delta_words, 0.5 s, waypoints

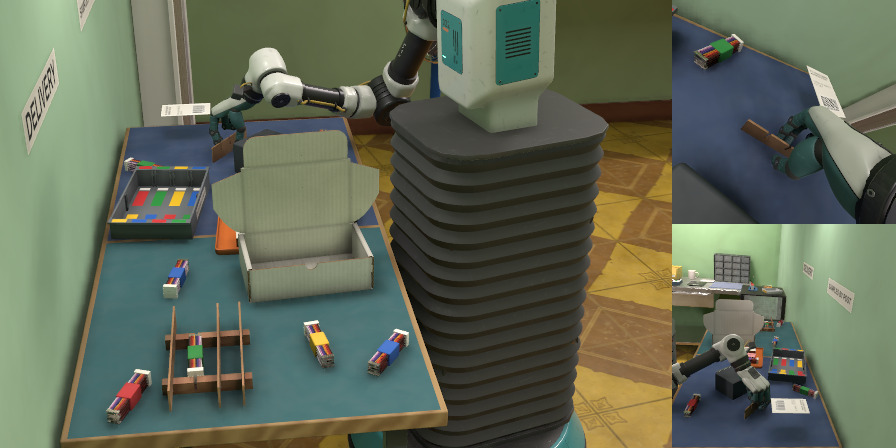R -255 863 2092, 0 100 0, -90 0 44, 21, tips 16 28 124, 24 63 125, 6 65 125, -10 40 66, -21 39 60. Base. Camera 881, 0 46 89, 100 1 0

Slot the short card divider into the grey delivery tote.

R down 3 tipaway 0 close 15t499507500i500491500m500492500r500500500l500500500 B500500500
